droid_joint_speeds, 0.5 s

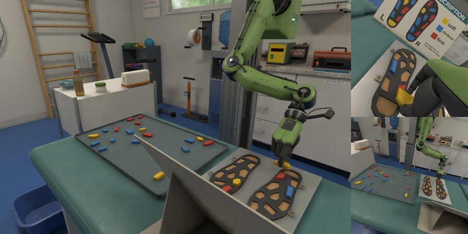R joints -8 39 89 -85 97, 345 -518 61, -1 -3 -100, -5 -100 3, 13, tips 15 27 125, 15 64 126, 7 45 63, -11 43 56. Torso joints 741. Base. Camera 531 -1180 452, -67 65 -36, 70 72 -2

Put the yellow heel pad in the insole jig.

[0.00, 0.00, 0.00, 0.00, 0.00, 1.00, 0.000, 0.000, 0.000, 0.000, 0.000, 0.000, 0.000, 0.000, 0.000, 0.000, 0.000, 0.000, 0.000, 0.000, 0.000, 0.101]
